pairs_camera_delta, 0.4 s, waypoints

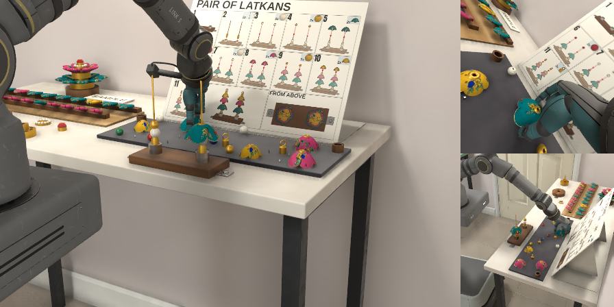R -77 -65 1240, -5 95 32, 16 -31 94, 37, tips 12 4 105, 13 70 106, 5 36 60. Camera 344, 0 -95 -31

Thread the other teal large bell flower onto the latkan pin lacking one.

position x=+0 y=+4 z=+3 rotation rx=-3.0 ry=-6.6 rz=+14.0 grip=+3 thumb thumb_x=+0 thumb_y=-3 thumb_z=+0 index index_x=+0 index_y=+1 index_z=+0 middle middle_x=+0 middle_y=+0 middle_z=+0
